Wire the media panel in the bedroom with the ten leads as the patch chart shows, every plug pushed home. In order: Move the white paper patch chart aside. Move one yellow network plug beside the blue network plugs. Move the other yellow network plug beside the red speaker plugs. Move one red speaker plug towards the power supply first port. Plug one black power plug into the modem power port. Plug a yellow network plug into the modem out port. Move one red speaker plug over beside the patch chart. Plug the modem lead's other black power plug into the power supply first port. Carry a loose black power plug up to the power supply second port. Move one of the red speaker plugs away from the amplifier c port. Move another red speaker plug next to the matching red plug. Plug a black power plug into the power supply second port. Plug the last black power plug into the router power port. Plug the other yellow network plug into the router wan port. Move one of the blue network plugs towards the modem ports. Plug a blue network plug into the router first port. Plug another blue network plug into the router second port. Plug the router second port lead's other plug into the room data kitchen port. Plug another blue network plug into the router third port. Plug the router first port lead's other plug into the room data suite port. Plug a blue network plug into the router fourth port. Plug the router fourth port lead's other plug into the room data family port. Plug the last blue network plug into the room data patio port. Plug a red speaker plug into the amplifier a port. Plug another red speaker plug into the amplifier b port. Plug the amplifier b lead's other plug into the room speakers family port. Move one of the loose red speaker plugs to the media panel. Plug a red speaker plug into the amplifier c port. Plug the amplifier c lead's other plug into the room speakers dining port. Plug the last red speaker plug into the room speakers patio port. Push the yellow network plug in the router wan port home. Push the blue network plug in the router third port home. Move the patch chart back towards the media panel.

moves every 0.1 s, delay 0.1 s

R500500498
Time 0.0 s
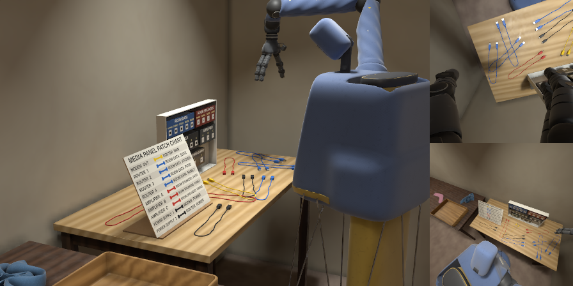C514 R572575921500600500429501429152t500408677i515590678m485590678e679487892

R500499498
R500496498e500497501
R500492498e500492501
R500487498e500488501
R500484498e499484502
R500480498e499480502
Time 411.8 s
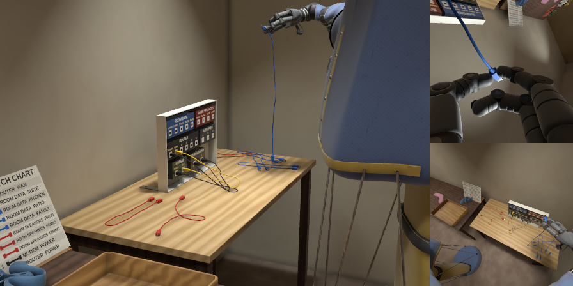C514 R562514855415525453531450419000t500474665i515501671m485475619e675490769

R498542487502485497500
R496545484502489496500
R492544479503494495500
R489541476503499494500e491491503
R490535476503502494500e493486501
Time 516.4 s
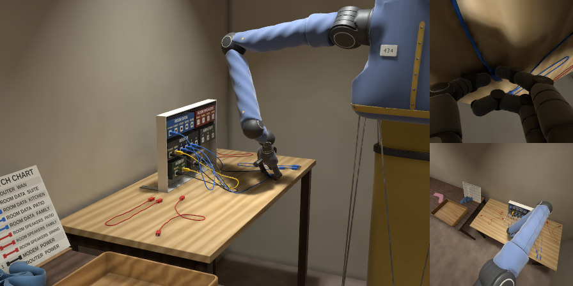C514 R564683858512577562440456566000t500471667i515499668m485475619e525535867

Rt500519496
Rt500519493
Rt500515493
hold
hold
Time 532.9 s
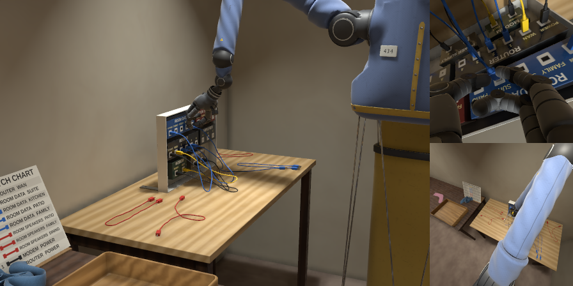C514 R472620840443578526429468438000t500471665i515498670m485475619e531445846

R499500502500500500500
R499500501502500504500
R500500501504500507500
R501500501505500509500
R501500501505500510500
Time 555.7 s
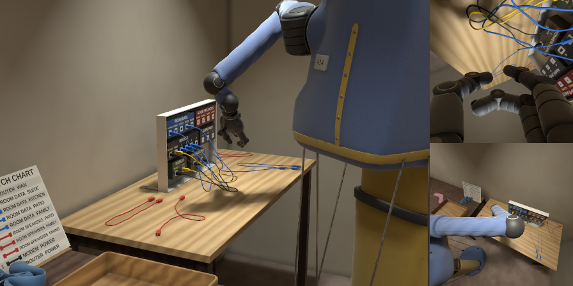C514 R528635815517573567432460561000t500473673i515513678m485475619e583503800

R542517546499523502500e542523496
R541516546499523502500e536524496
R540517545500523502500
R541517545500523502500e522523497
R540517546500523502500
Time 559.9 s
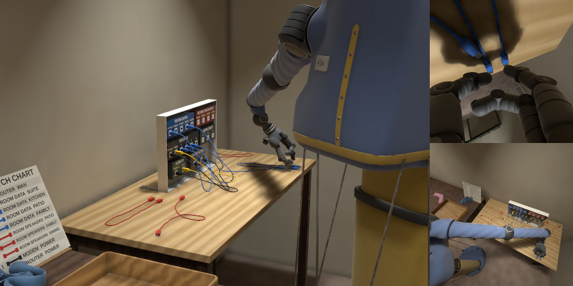C514 R600678892563577503550456575000t500472670i515513678m485475619e559564792

R501513484500506500500e500506498
R502509489500504500500e509504499
R502504491e509504499
R499500494e505503499
R499500495e504503499
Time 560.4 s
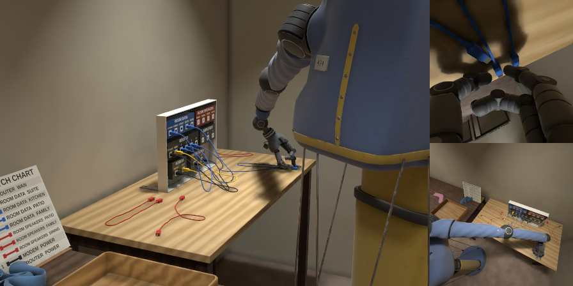C514 R600684889563577498556457571000t500472670i515513678m485475619e564567791

R498500496e502502499
R499501496e501503499
hold
hold
hold
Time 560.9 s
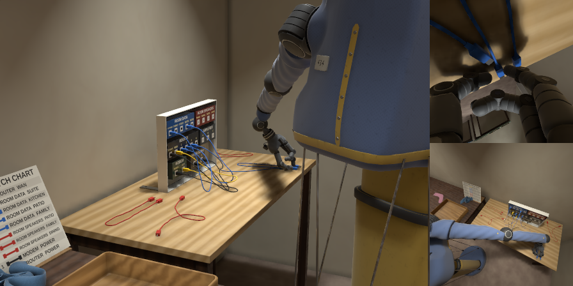C514 R600685888563577498556456571000t500472670i515513678m485475619e567568791

R500499497
R500499498e496501499
R500499498e498502499
Re496501500
hold
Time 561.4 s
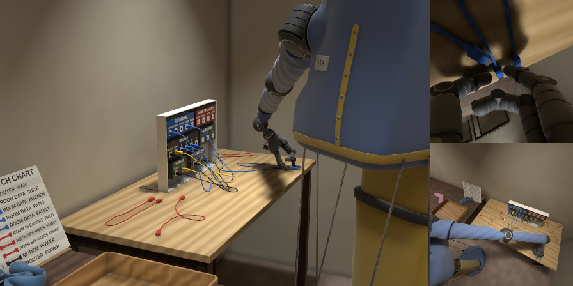C514 R600685889563577498556456571000t500472670i515513678m485475619e568568791

hold
R500499495
R501500495e500503499
hold
hold
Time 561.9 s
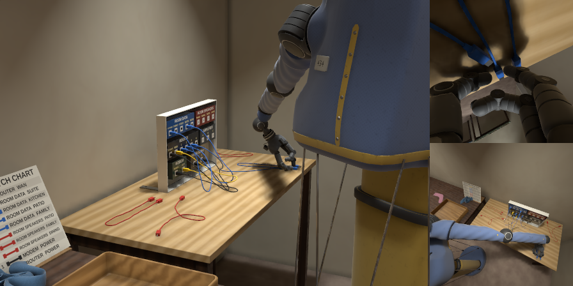C514 R600685889563577498555456571000t500472670i515513678m485475619e569569790

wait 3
R501499496
R502500496e499502499
hold
Rt500501499
Rt500502496
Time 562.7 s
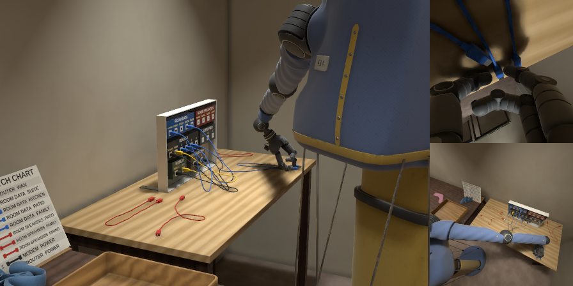C514 R601686889563577498556456571000t500472670i515513678m485475619e572570790

Rt500500496
Rt500500499
Rt500499502
R499498496t500499503
R498497494t500499503
R498497493t500499502
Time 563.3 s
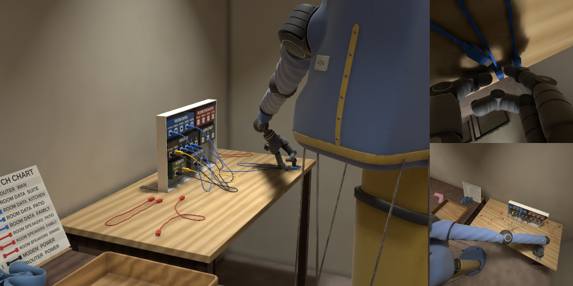C514 R601686889563577498556456571000t500472669i515513678m485475619e572570790

hold
hold
hold
R501500498
R503501499e489500500
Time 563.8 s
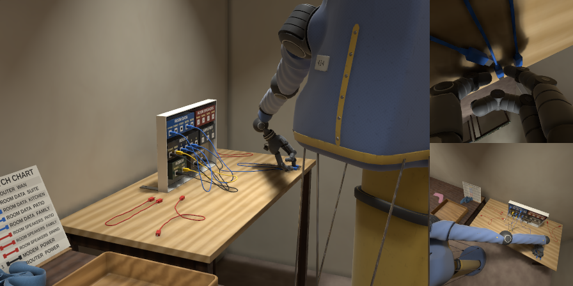C514 R600685888563577498555456571000t500471670i515513678m485475619e573570790

Rt500501498e491500500
Rt500501496e493501499
R500500497501500499500t500499496
Rt500500498
Rt500500502
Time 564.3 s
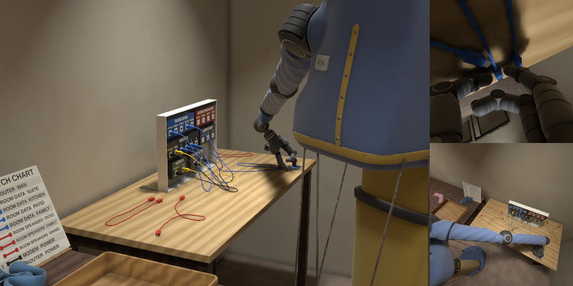C514 R601686889563577498556456571000t500473667i515513678m485475619e573571790

Rt500500503
R500499497500500501500t500499503e494500500
R500500497t500500501e497502499
Rt500502499e497502499
Rt500503496
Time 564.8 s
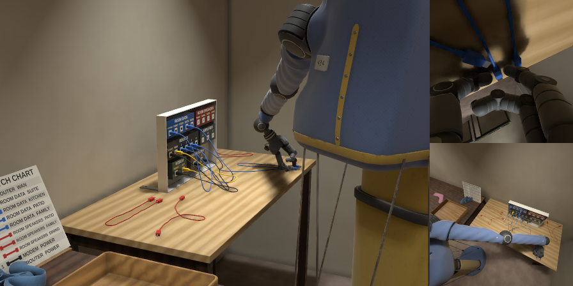C514 R601686889563578498556456571000t500473669i515513678m485475619e573571789

Rt500502495
Rt500500499
Rt500497503
R500499496t500497504e495501500
R500500496t500497504e497503499
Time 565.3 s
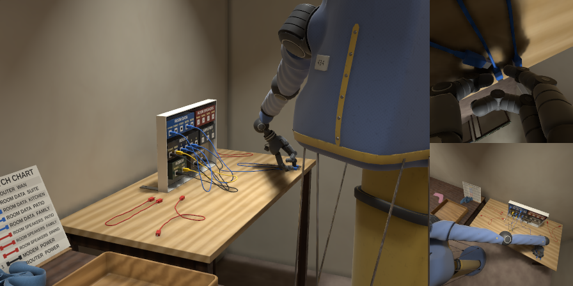C514 R601686889563578498556456571000t500474666i515513678m485475619e574571789

Rt500498502e495503499
Rt500498500
Rt500498498
R500500497t500499497
Rt500499496i500489494
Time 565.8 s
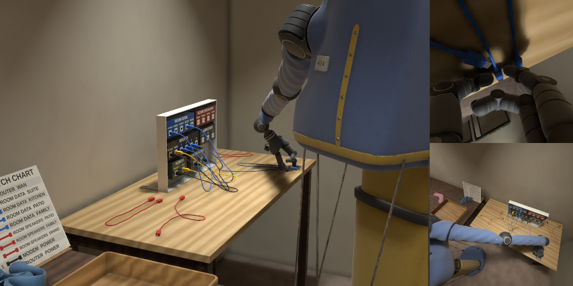C514 R601687889563578498556457571000t500474666i515513678m485475619e575572789

Rt500498501i500480489
Rt500499502i500477487
Rt500500504i500477485
Rt500502503i500478485
Rt500506502i500478484
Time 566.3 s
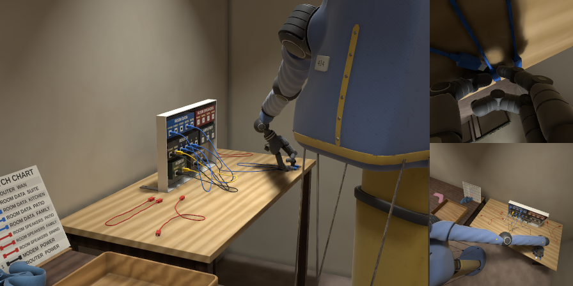C514 R601686889563578498556456571000t500472666i515500671m485475619e575572789

Rt500509500
Rt500512497
Rt500515495
Rt500516493i500478484
hold
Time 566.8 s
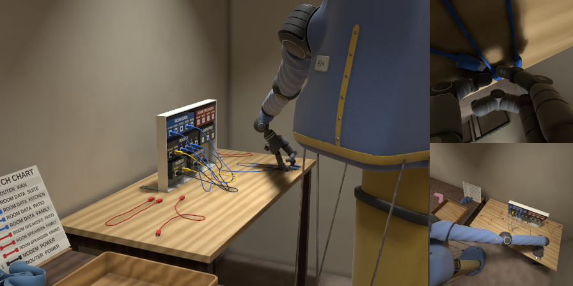C514 R601686889563578498556457571000t500473667i515500671m485475619e575572789

hold
hold
hold
Re486497501
Re479493503
